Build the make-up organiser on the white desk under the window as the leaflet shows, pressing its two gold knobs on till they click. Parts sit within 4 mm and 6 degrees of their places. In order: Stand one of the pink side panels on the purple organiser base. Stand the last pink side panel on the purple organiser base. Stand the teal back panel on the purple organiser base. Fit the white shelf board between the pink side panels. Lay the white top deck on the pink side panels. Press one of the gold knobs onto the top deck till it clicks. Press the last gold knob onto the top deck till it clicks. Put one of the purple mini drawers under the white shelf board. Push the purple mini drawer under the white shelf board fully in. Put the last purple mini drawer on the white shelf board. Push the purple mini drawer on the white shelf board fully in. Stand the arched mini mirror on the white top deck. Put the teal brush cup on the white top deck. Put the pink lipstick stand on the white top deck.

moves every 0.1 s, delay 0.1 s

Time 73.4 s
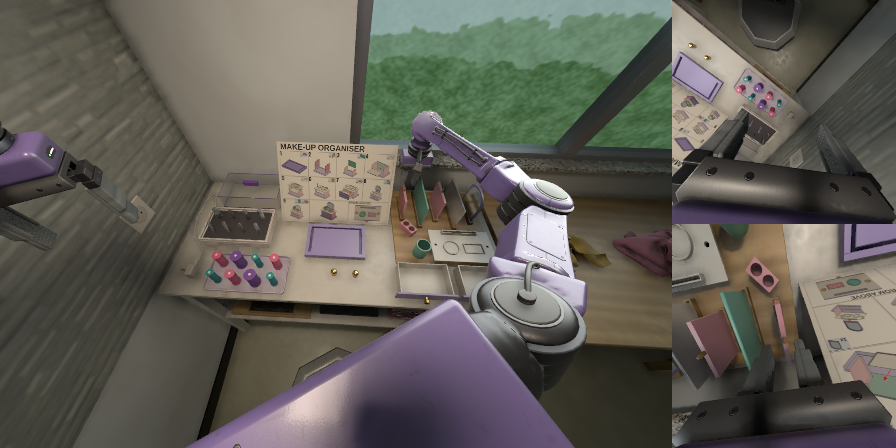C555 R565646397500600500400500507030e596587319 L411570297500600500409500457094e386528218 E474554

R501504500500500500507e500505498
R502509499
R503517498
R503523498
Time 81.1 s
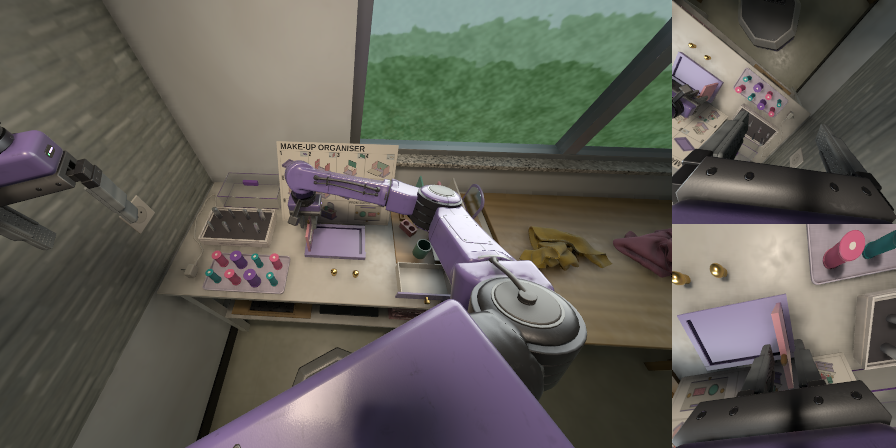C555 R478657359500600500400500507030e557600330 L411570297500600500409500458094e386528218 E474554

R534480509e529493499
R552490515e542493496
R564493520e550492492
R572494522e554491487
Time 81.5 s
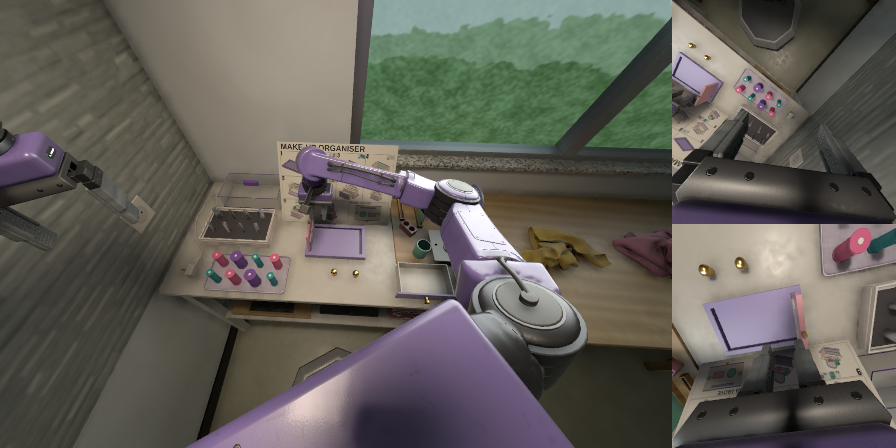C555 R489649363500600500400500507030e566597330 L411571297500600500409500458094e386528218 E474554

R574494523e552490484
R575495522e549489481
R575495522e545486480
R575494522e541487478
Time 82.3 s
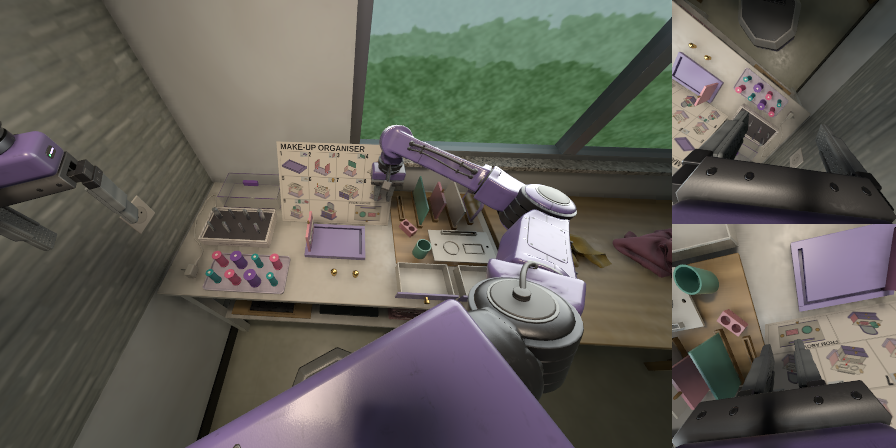C555 R543644378500600500400500507030e599588316 L411570297500600500409500458094e386528218 E474554

R575495522e518489484
R575494523e513490488
R574494522e508494492
R571494521
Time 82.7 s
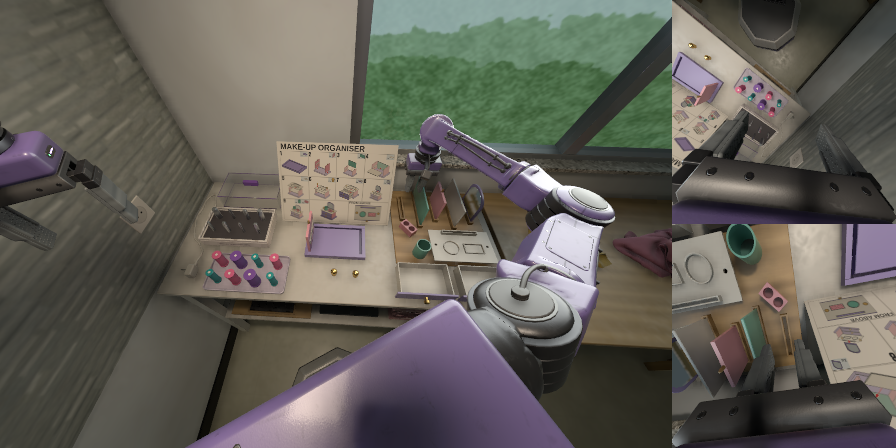C555 R571642386500600500400500506030e606584310 L411570297500600500409500457094e386528218 E474554

R565496519
R552503515
R537510511
R520514507
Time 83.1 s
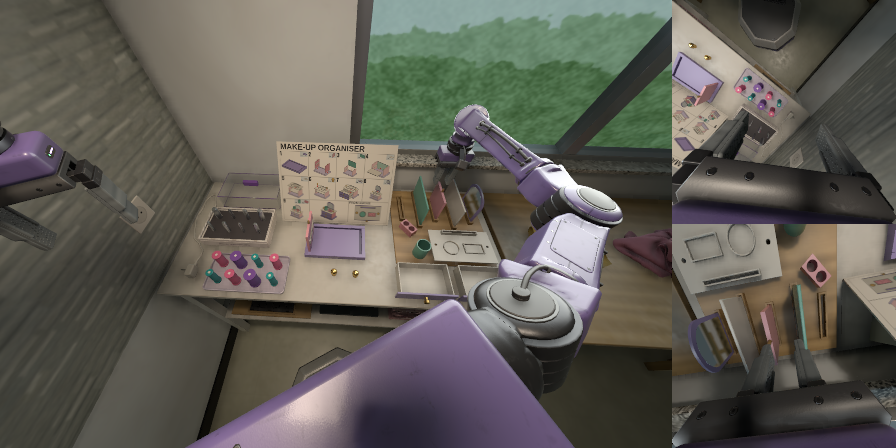C555 R595641393500600500400500506030e607583310 L411570297500600500409500457094e386528218 E474554

R508514504
R502510501
R499506500
hold
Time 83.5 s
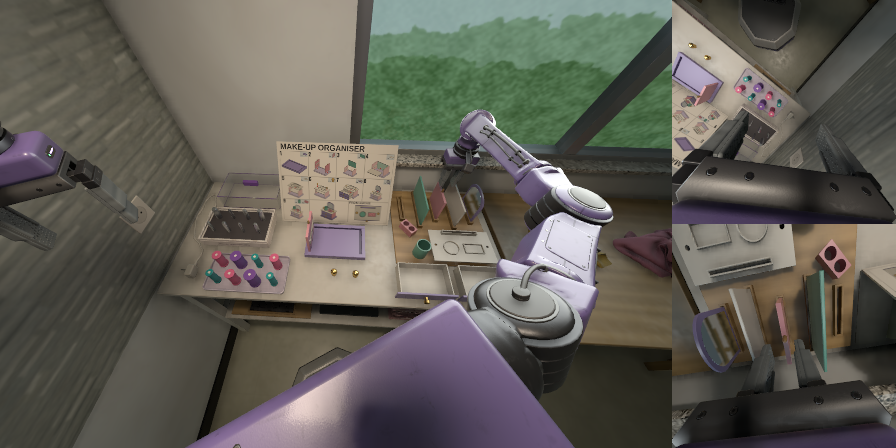C555 R600646395500600500400500506030e605584311 L411570297500600500409500457094e386528218 E474554

hold
R500500500
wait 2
R499504498
R499509497
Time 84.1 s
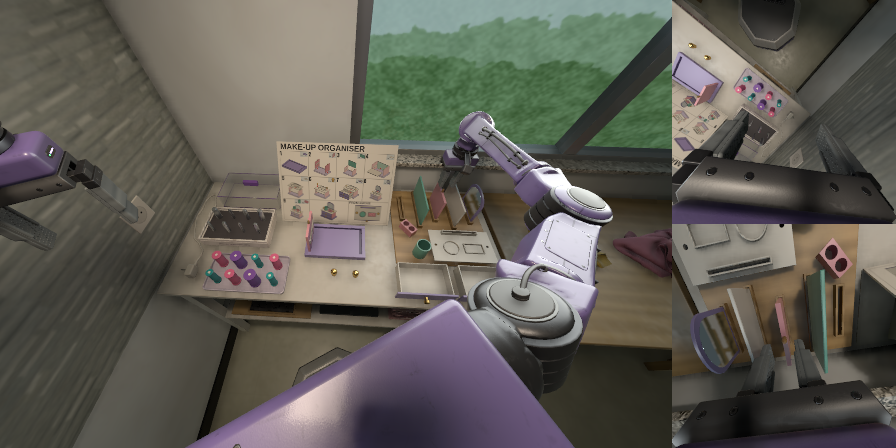C555 R600647395500600500400500506030e605584311 L411570297500600500409500457094e386528218 E474554

R499516497
R500522498500501501500
R499525499
R499525499
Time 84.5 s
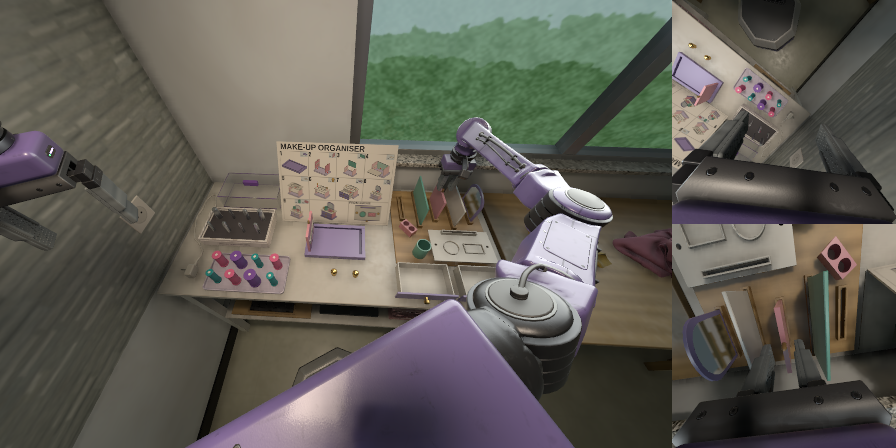C555 R600652394500600500400500506030e605585311 L411570297500600500409500458094e386528218 E474554

R499520500e497508500
R500515499e498508500
R500508500
hold
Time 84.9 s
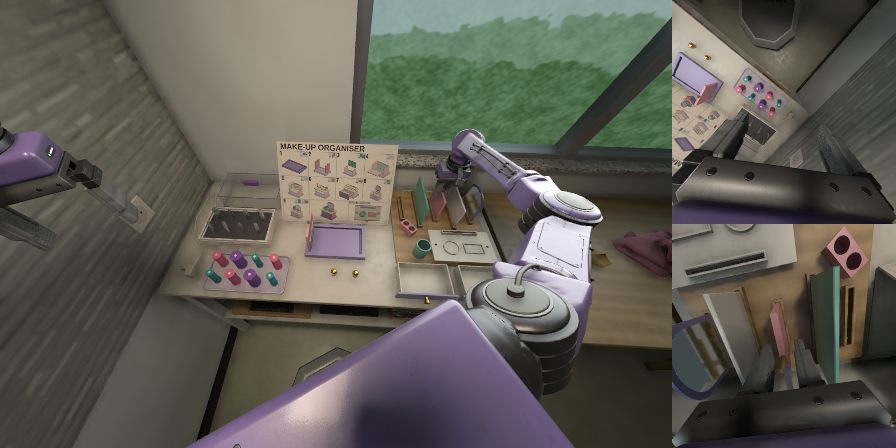C555 R600659394499600500400499507030e604588311 L411570297500600500409500457094e386528218 E474554

hold
R500500500500500500470
hold
hold
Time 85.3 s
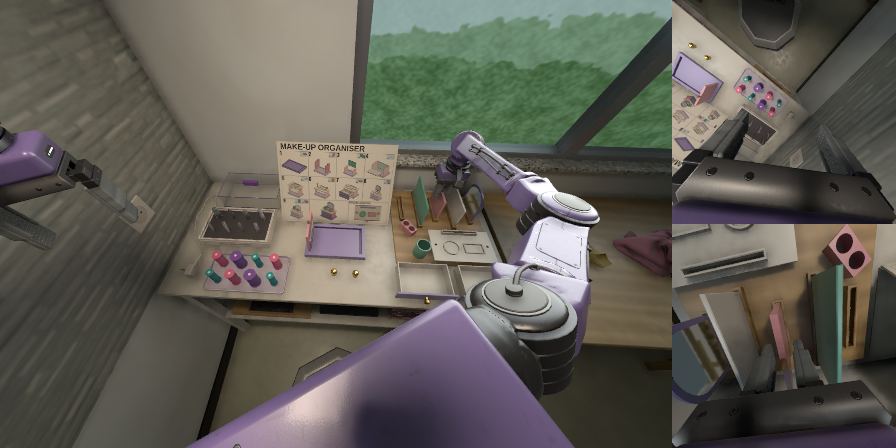C555 R600660394500600500400500507012e604588311 L411570297500600500409500457094e386528218 E474554

hold
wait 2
R500494500
R500486500
R500472500
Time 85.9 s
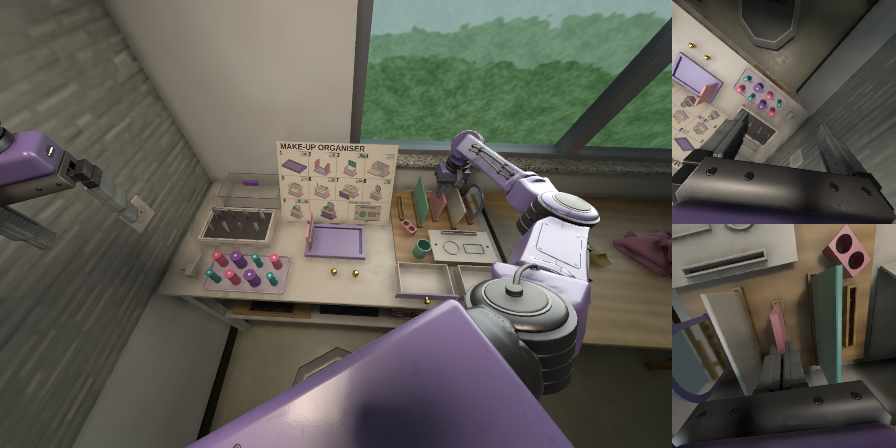C555 R600659394500600500400500507007e604588311 L411570297500600500409500458094e386528218 E474554

R499460499500499500500
R494447496500492500500
R486441492500483500500
R476444487500472500500
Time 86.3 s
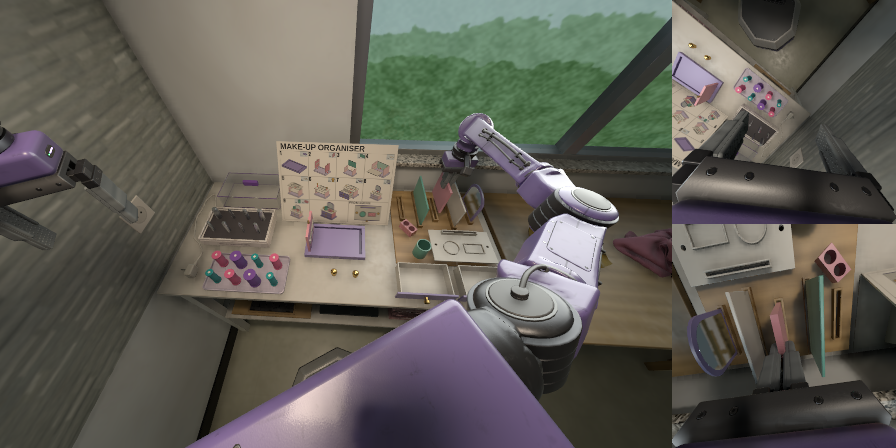C555 R599644393500600500400500501007e606584310 L411570297500600500409500457094e386528218 E474554

R468453483500463500500
R463467481499457500500
R461479481499454500500
R461490481499454500500
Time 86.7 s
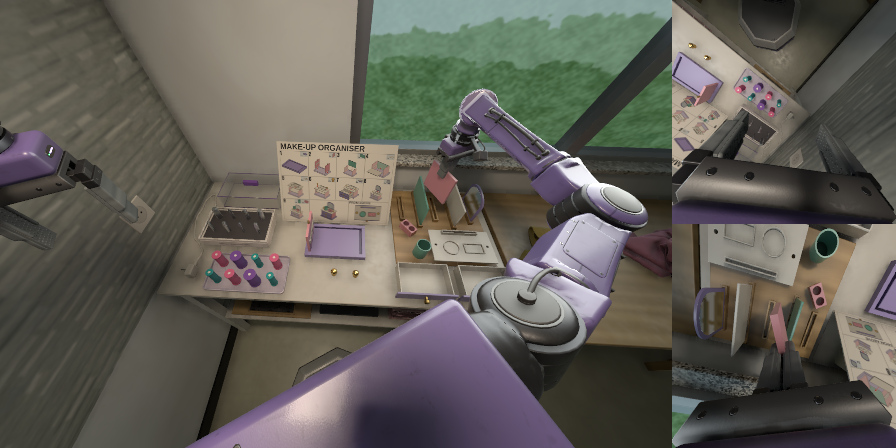C555 R587628387500600500410500457007e610579307 L411570297500600500409500457094e386528218 E474554

R461498480500454500500
R462503480500455500500
R462506480500455500500
R462508481499455500500
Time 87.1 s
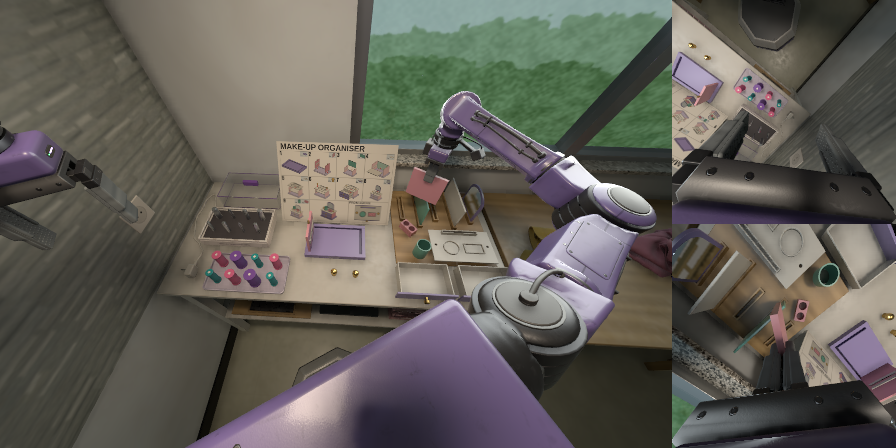C555 R573627380500600500449500414007e611578305 L411570297500600500409500457094e386528218 E474554

R462511481499455500500
R462514481499455500500e495508504
R462515481500456500500e495510505
R462517480500456500500
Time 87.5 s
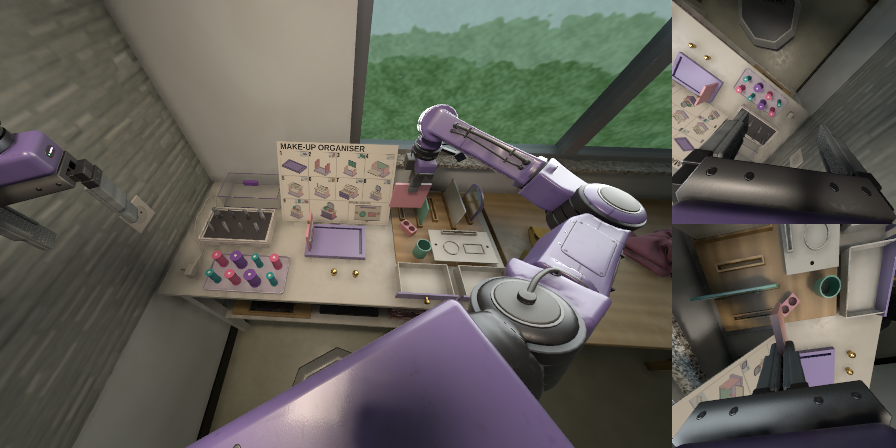C555 R559632374501600500504500400007e610579307 L411570297500600500409500457094e386528218 E474554

R462517480500455500500
R462518480500455500500
R462517481500455500500
R462518481500456500500e487517510
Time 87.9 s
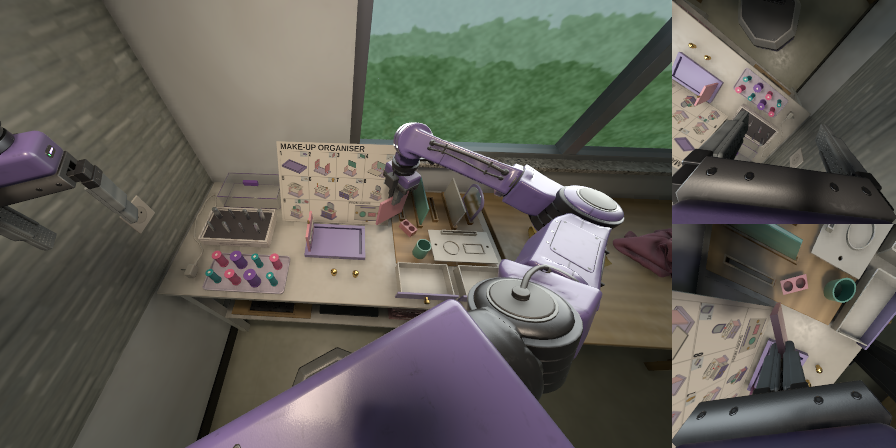C555 R545638367501600500557500418007e607583309 L411570297500600500409500457094e386528218 E474554

R462518481500455500500
R462518480499456500500
R464518482500457500500
R470522485500464501500
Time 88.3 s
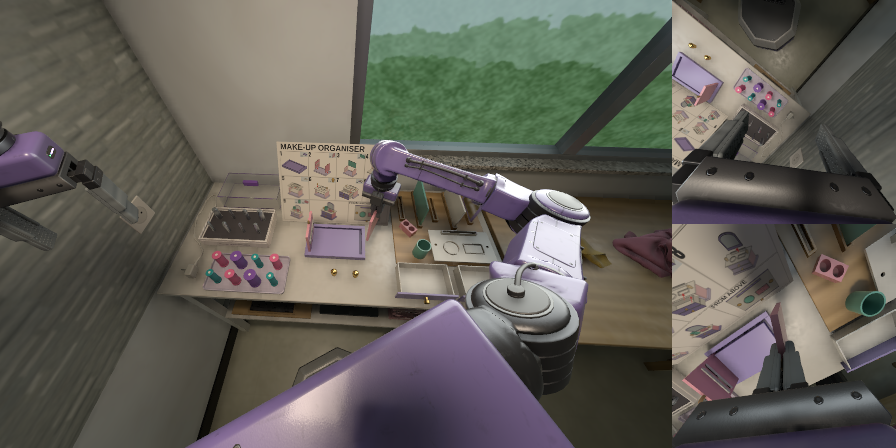C555 R531645360501600500592499461007e602589313 L411570297500600500409500458094e386528218 E474554

R477525488500473501500
R487523493500485500500
R495517497500493500500e495511500
R499510499
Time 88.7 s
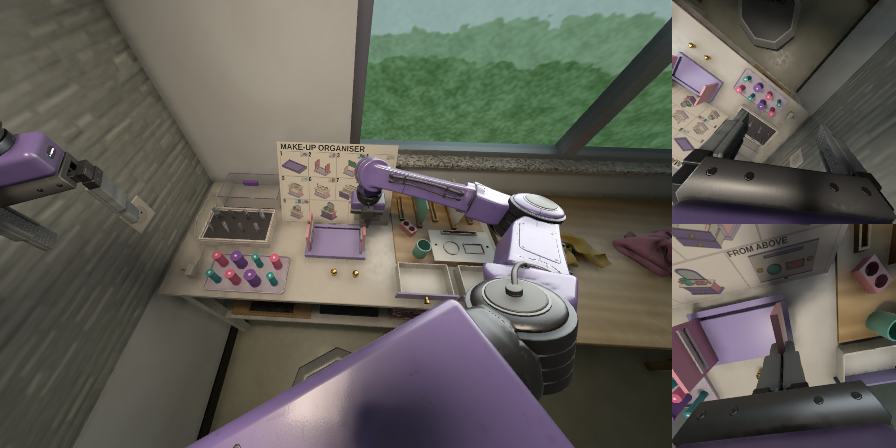C555 R523654356501600501600499492007e597594316 L411570297500600500409500458094e386528218 E474554

R500505500
hold
R500501500
hold
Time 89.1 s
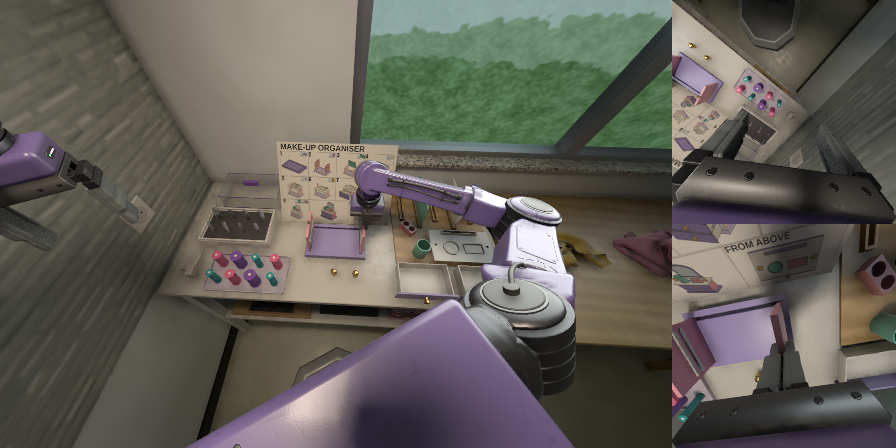C555 R523656356500600500600500493007e597596316 L411570297500600500409500457094e386528218 E474554

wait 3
R500501500
R500503501
R500505501
R500506501
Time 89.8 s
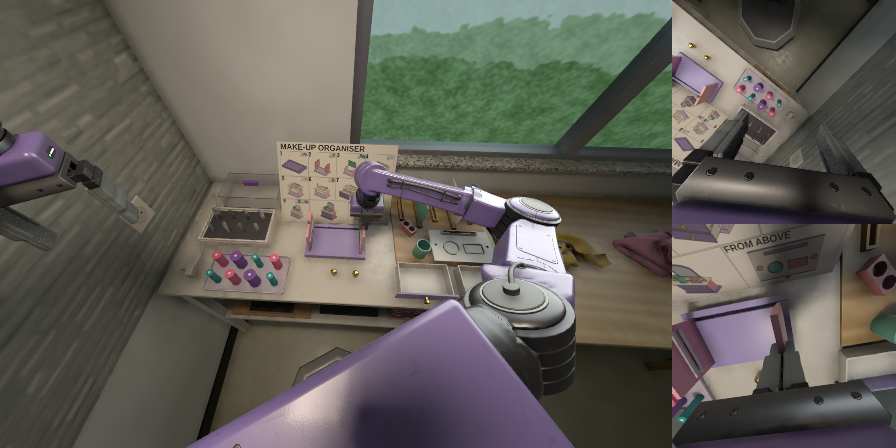C555 R523656356500600500600500493007e597596316 L411570297500600500409500458094e386528218 E474554

R500506500
R500505500
R500505500
R500506500
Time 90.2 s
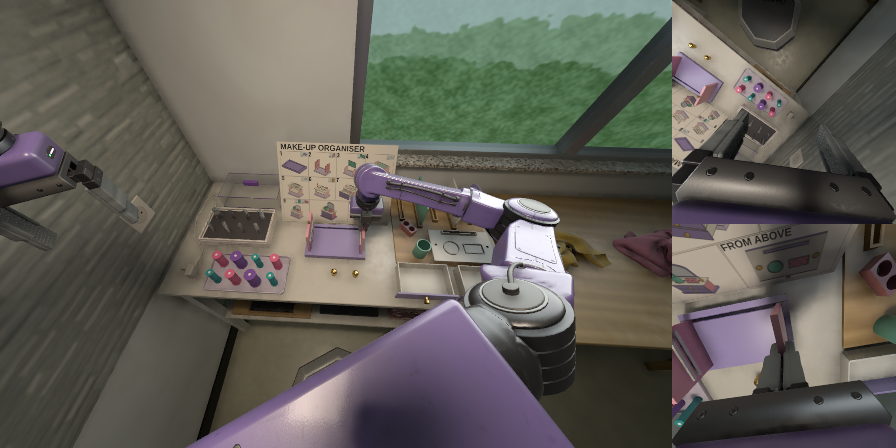C555 R523659356500600500600500493007e596597316 L411570297500600500409500457094e386528218 E474554

R500506500
R500505500
R500505500
R500505499
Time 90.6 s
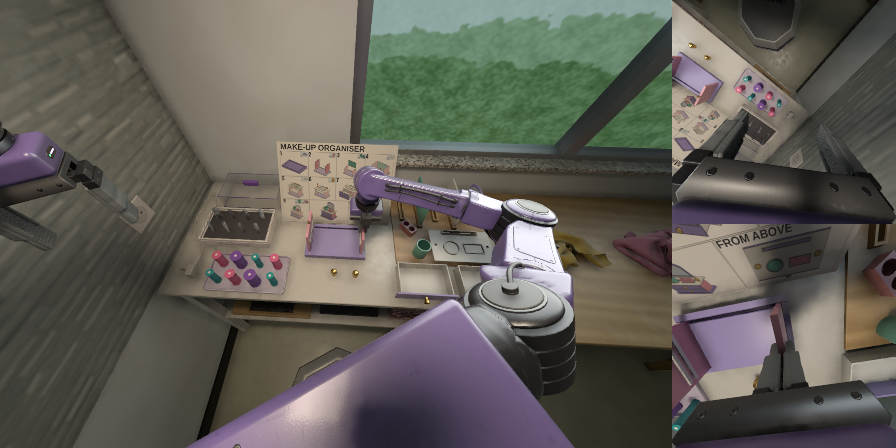C555 R523661356500600500600500493007e596597316 L411570297500600500409500457094e386528218 E474554

hold
R500504499500500500500
hold
hold
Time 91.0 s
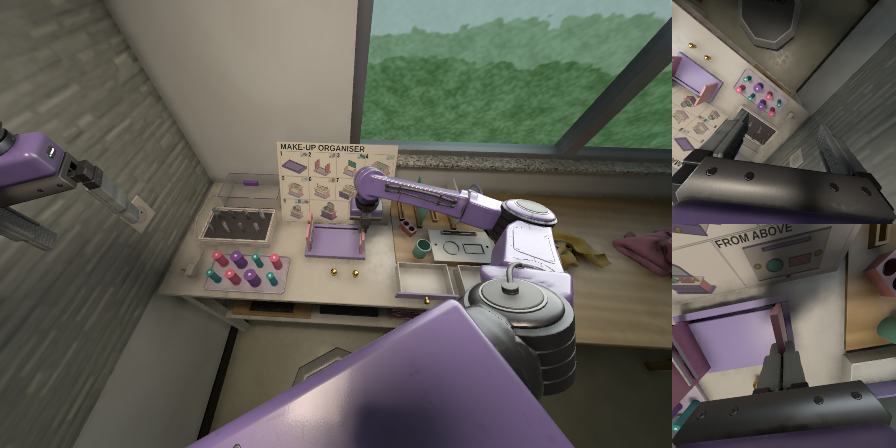C555 R523661357500600500600500493007e596598316 L411570297500600500409500458094e386528218 E474554

hold
R500502499
R500500499500500500523
hold
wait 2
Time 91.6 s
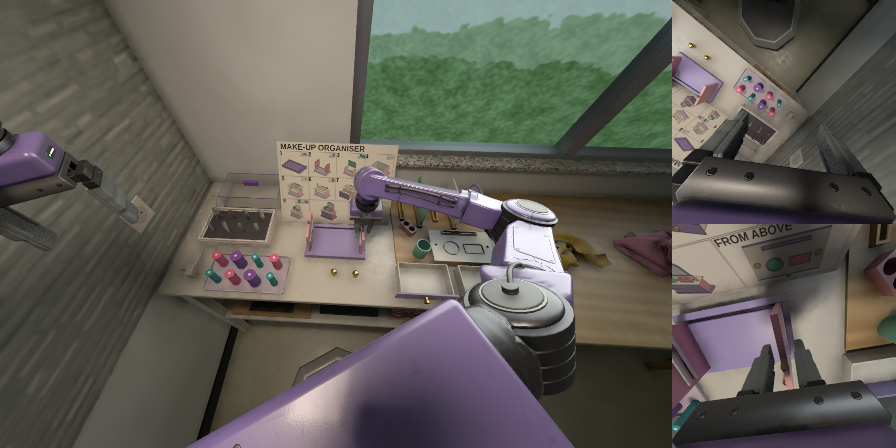C555 R523661356500600500600500493030e596597316 L411570297500600500409500457094e386528218 E474554

hold
hold
hold
hold
